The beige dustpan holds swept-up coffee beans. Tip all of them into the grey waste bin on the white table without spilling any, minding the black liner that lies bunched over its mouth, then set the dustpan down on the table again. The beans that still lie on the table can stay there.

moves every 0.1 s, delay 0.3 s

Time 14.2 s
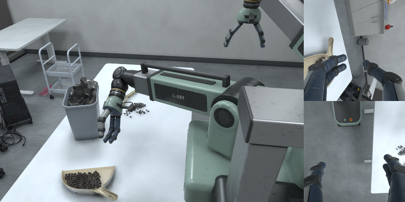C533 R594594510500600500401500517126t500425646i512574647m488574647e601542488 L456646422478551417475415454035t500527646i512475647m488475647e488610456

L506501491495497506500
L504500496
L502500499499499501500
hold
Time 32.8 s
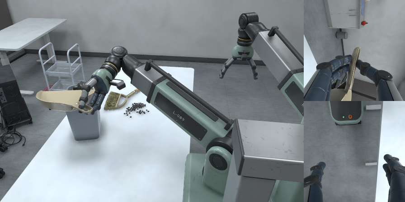C533 R594631510500600500401500517126t500425646i512574647m488574647e601580488 L446612411465529411490404473006t500510645i512488646m488486646e486601451

L510564493501496500500
L509564494501496500500
L509564495
L508564495501498500500
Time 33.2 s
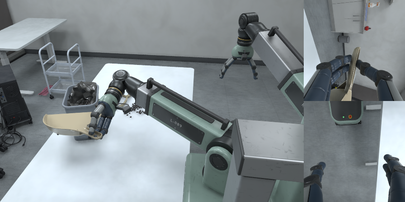C533 R594631510500600500401500517126t500425646i512574647m488574647e601580488 L450634408470529409492404472006t500510645i512488646m488486646e487619448

L508564495501498500500
L507561495
L506557496t500471482i500527485m500526487
L505550497
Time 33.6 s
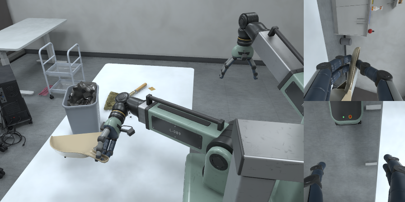C533 R594631510500600500401500517126t500425646i512574647m488574647e601580488 L452658406473528408493404472006t500510645i512488646m488486646e488638447

L505543498
L504536498
L503531498
L503529499
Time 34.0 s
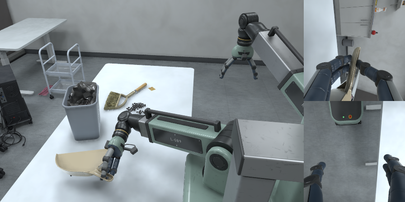C533 R594631510500600500401500517126t500425646i512574647m488574647e601580488 L454677405474529408493404472006t500510645i512488646m488486646e489653446

L503528499501499500500
L503526499
L502523499
L502517499
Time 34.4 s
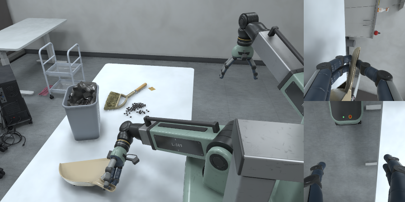C533 R594631510500600500401500517126t500425646i512574647m488574647e601580488 L455688404474529408493404472006t500510645i512488646m488486646e489661446

L501511499
hold
L501501500
hold
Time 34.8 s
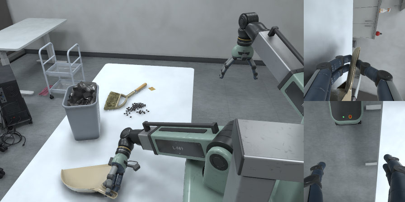C533 R594631510500600500401500517126t500425646i512574647m488574647e601580488 L455695404474529408493404472006t500510645i512488646m488486646e489667446

hold
Lt500479489i500519491m500519492
Lt500494497i500506498m500506498
Lt500501500i500499500m500499500
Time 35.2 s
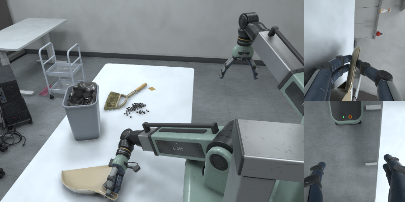C533 R594631510500600500401500517126t500425646i512574647m488574647e601580488 L456696404474529408493404471006t500510645i512488646m488486646e489667446

Lt500503500i500496500m500497500
Lt500505500i500495500m500495500
Lt500515500i500487500m500487500
Lt500513500
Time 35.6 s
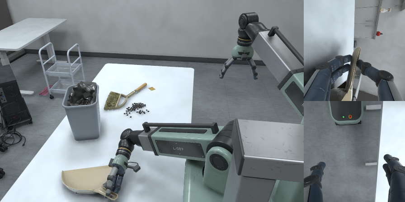C533 R594631510500600500401500517126t500425646i512574647m488574647e601580488 L456696404474530408493404471011t500513645i512486646m488483646e489667446

Lt500508500i500493500m500493500
Li500498500m500501500
hold
hold
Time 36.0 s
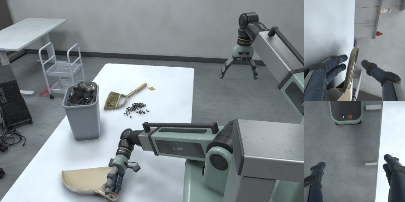C533 R594631510500600500401500517126t500425646i512574647m488574647e601580488 L456696404474530408493404471035t500526646i512475646m488472646e489667446

hold
L501498504t500508500i500493500m500493500
L503495509i500492500
L505488516
L506478519m500497500
